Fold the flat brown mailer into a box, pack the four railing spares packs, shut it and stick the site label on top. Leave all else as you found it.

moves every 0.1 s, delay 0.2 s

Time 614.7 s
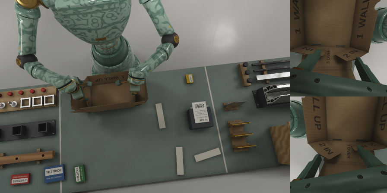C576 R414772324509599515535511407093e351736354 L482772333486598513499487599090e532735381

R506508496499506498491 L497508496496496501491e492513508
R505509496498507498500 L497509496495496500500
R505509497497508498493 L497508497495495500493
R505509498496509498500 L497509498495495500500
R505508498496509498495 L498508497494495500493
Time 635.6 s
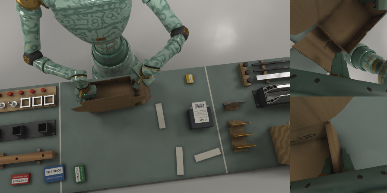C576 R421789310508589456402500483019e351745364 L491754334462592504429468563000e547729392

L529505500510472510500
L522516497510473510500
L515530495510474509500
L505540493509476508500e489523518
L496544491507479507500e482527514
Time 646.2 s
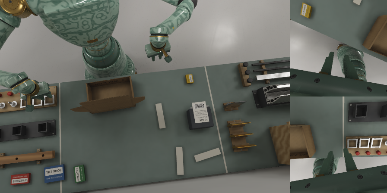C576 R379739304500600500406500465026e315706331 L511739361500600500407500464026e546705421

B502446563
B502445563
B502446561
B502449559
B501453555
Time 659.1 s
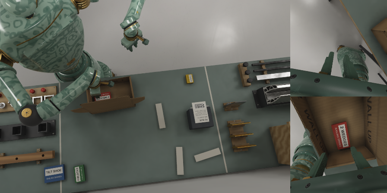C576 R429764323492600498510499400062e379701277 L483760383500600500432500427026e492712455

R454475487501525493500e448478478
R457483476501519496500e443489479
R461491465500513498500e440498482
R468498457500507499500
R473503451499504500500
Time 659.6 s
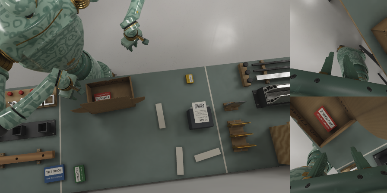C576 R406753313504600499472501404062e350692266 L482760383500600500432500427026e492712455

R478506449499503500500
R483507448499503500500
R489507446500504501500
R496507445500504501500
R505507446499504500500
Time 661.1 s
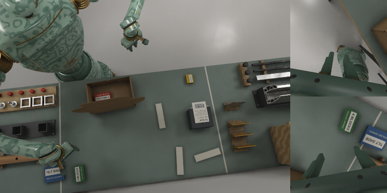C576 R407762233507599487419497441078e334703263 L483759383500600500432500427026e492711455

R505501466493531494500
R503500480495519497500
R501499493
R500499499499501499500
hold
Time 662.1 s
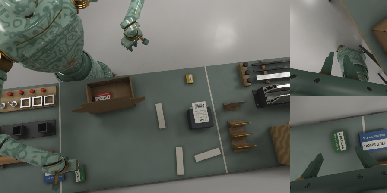C576 R409770218505597475402500480085e341708263 L483760383500600500432500427026e492711455

R500536493
R501531493500501500494
R501524495
R501516497
R500507498
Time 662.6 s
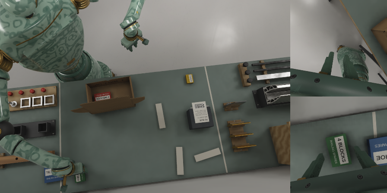C576 R409789214505597475402500480079e347718265 L483760383500600500432500427026e492711455

hold
hold
R500498501500500500473
hold
hold
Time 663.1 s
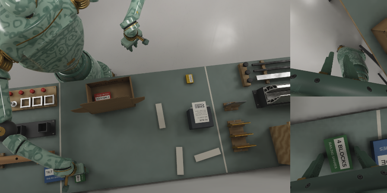C576 R409791213505597475402500480059e348719265 L483760383500600500432500427026e492711455

hold
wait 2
R500496500e499495499
R500481500e495487498
R499464500e492481497
R499456501
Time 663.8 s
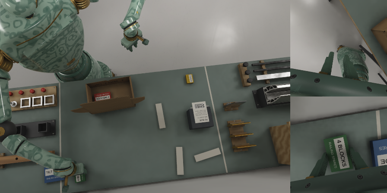C576 R409788213505597475402500480055e347716265 L483760383500600500432500427026e492712455

R499456501
R499457500
R499460500500500500500
R500475501
R500492501
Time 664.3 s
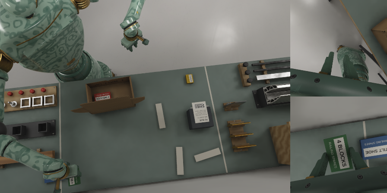C576 R409764213505597475402500480055e344705264 L483760383500600500432500427026e492712455

hold
hold
R494492522502486501500
R489485543504472503500
R487483550504469503500
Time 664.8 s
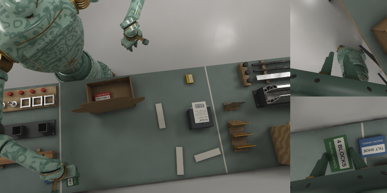C576 R409761217506597477404500472055e340704263 L483760383500600500432500427026e492712455

R488484551504469503500e471490501
R487483551505468504500e475490502
R486482550505468504500
R485482549505474504500
R485481549504482503500
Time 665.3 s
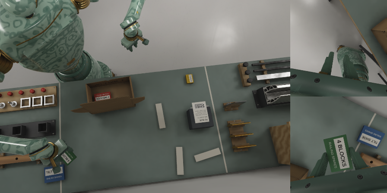C576 R402752244511599490437499422055e325700264 L483760383500600500432500427026e492712455

R485479549502487503500
R484479548501491502500
R484479547502492502500
R484478548502492502500
R487480548501491502500
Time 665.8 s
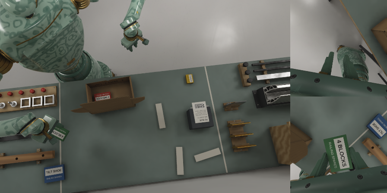C576 R394740271509600496458500409055e318694266 L483760383500600500432500427026e492712455

R492485550501491503500
R501493552502492502500
R510502551502494501500
R519510548501496500500
R526517543500496500500
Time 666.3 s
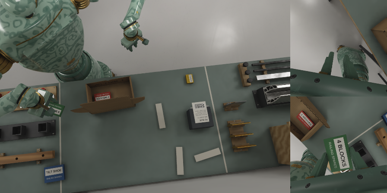C576 R393735298506600498471500404055e325686266 L482759383500600500432500427026e492712455

R530521538501497500500
R534523533501496499500
R538524527501491496500
R542525522501485493500
R544526516500481491500
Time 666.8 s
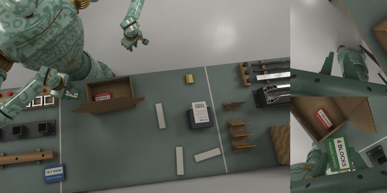C576 R410746317508600498481500402055e354688268 L483760383500600500432500427026e492711455

R544526510500480490500
R541529506501481490500
R537534502501484491500
R524541497500491494500
R510545494500497497500e496541503
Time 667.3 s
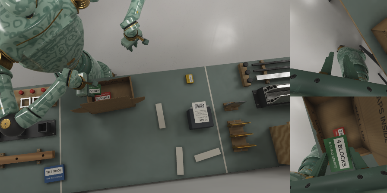C576 R433763321523597505516501401055e367708270 L483759383500600500432500427026e492711455

R503542495
R500536498
R499527500
R500517500
R500508500
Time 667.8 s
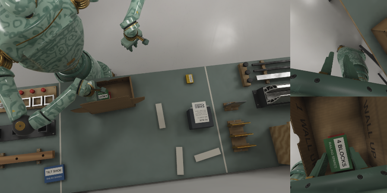C576 R436783320525597505519501402055e365725272 L483760383500600500432500427026e492711455

R499502501500500500512
hold
R500500500
hold
hold
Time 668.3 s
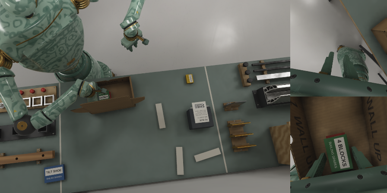C576 R436786319525597505519500402067e365726272 L483760383500600500432500427026e492711455

hold
R498476503499500502500
R495454505499500504500
R487450507499502507500
R476455508499506510500
R462467505499510510500
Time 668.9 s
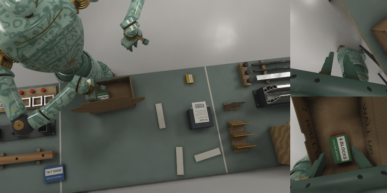C576 R433771321520598504517500401067e368714271 L483760383500600500432500427026e492711455

R450478500499513509500
R447484491500515508500
R450486481500513506500
R459490468500507504500
R468494458e444502489
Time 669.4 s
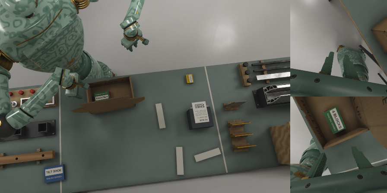C576 R409758318506600500494500400067e355697266 L483760383500600500432500427026e492711455

R474496452e446508494
R477497450e449510498
R480498449499499501500
R481500448
R483501446499497501500
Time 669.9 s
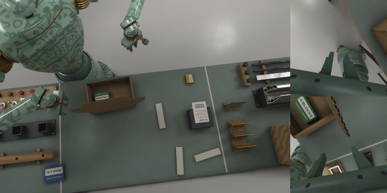C576 R395756293504600501493501400067e326700263 L482759383500600500432500427026e492712455

R484502446499495501500
R486504446499494501500
R488504446499493501500
R489505445499493502500
R490506446499493501507
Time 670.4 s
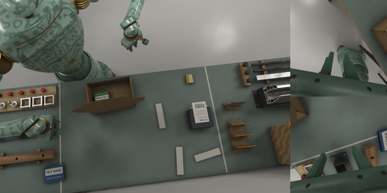C576 R387758264503600501502501400067e313704266 L483759383500600500432500427026e492712455

R490506445499494501500
R489506446499495501519
R489505447499495500500
R488505446499496500518
R488504446498497500500
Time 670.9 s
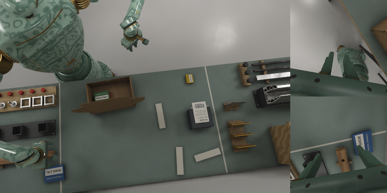C576 R381761234501600502513501401092e315707265 L483760383500600500432500427026e492712455

R489504450498498501500
R493502470
R497501490499499500500
hold
hold
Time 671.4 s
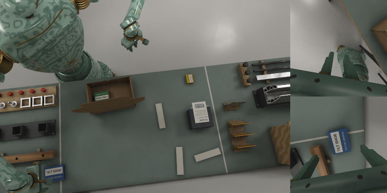C576 R376763214500600501517501401110e324709264 L483760383500600500432500427026e492712455

R499518499
R497536499
R497541499e500513501
R497539499
R498535500
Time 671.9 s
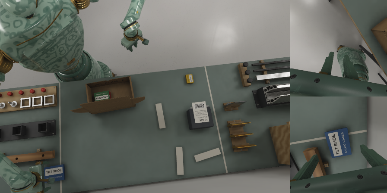C576 R375776214500600501517501402110e324713264 L482760383500600500432500427026e492712455

R499532501500501500494
R500523500
R500515500
R500507500
hold
